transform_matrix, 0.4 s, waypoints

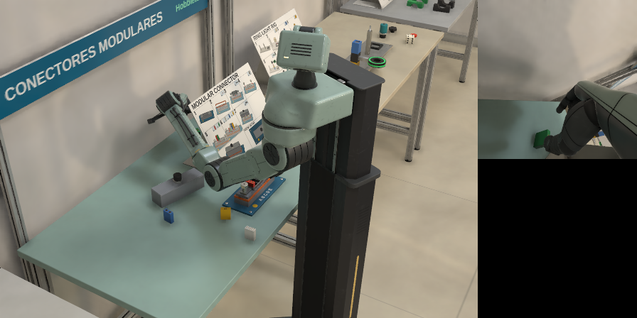R -19 -759 95, -47 -6 -88, -38 -89 26, 36, tips 19 18 149, 20 94 150, 8 52 89, -13 48 80. Base. Camera 1026 1151 1335, -47 -69 -55, -82 57 -1
matrix: 0.799 -0.379 -0.466 -0.019 -0.454 -0.889 -0.056 -0.759 -0.393 0.256 -0.883 0.095; gripper: 0.036; thumb: 0.019 0.018 0.149; index: 0.020 0.094 0.150; middle: 0.008 0.052 0.089; ring: -0.013 0.048 0.080
base: 0.000 0.000 0.000

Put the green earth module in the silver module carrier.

matrix: 0.702 -0.256 -0.665 -0.057 -0.212 -0.966 0.148 -0.748 -0.680 0.037 -0.732 0.093; thumb: 0.020 0.019 0.149
